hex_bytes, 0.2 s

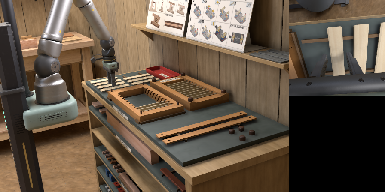R -222 581 1935, 0 100 0, -42 0 91, 44. Base. Camera 640, -3 33 94, 100 8 0

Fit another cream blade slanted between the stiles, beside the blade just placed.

8088038B87E48048009A3800800800
